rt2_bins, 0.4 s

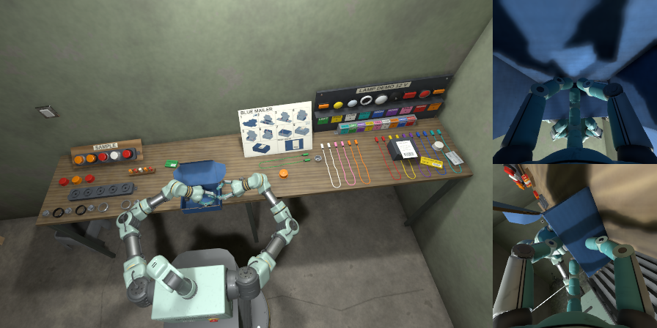R 540 -86 915, -2 92 -38, -86 -21 -47, 41, tips 0 -29 147, 24 14 146, -25 13 146. L 540 -34 872, 5 -67 -74, 87 39 -29, 8, tips 0 13 146, 11 -6 147, -10 -6 146. Base. Camera -159 -321 2238, 55 5 -83, -6 -99 -10

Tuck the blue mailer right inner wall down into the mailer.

0 128 128 128 132 128 128 171 128 127 128 129 129 128 126 129 128 128 119 125 119 127 127 237 128 128 128 128 128 128 127 127 128 128 128 128
